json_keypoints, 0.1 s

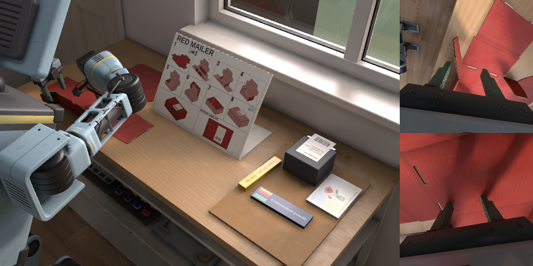R 585 55 17, 23 -3 -97, 11 99 0, 59. L 506 236 55, 14 -7 -99, 99 7 14, 64. Base. Camera -374 -970 1009, 65 41 -64, 54 -84 0
{"right": {"points": [557.6, 58.0, 133.4, 580.2, 15.4, 16.5, 589.3, 94.3, 16.5]}, "left": {"points": [489.1, 245.0, 173.1, 547.5, 239.2, 60.3, 464.2, 233.6, 48.9]}, "base": [0.0, 0.0, 0.000]}

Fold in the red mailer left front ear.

{"right": {"points": [558.8, 58.4, 117.8, 580.4, 15.5, 0.8, 589.3, 94.5, 0.5]}, "left": {"points": [493.0, 269.0, 164.8, 547.4, 277.4, 50.1, 466.7, 254.8, 41.2]}, "base": [-0.1, -0.1, 0.000]}
